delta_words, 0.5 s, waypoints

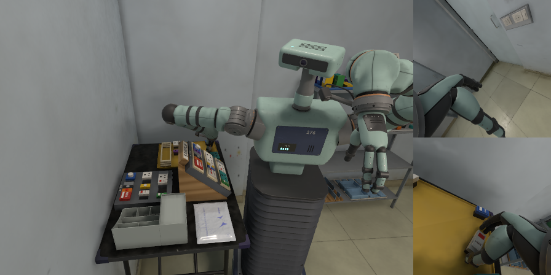R 19 746 1267, -17 98 5, 28 0 96, 55, tips 13 5 104, 18 73 106, 3 73 105. L 301 281 389, 0 100 0, 12 0 99, 81, tips 13 10 103, 18 -89 104, 3 -90 105. Base. Camera 783, 0 47 88, 100 -1 0

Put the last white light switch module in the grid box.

R close 17t500509500i500494500m500490500 L right 0 B500500500
